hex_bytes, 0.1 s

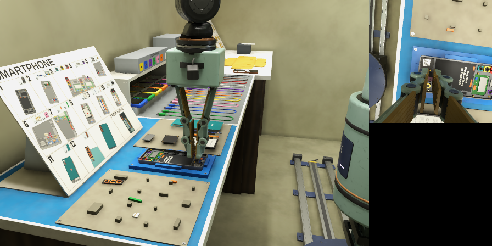R 23 330 718, -1 100 -1, -96 0 27, 8. Camera 1181, 0 35 94, 100 1 0

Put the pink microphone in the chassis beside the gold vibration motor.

7EC7FD81C800800800F53
